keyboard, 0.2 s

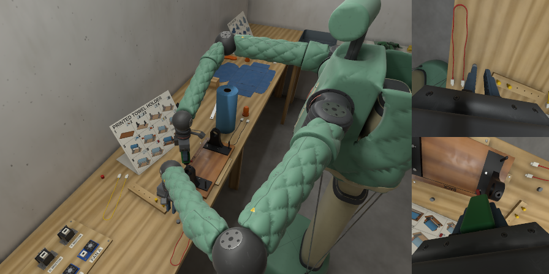R -105 917 899, 0 100 0, 11 0 -99, 42. L -151 977 635, -7 99 -15, -91 0 42, 17. Base. Camera 1098, 0 67 75, 100 1 0

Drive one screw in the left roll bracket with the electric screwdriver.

R> d1 r2 s1 x10 L> d1
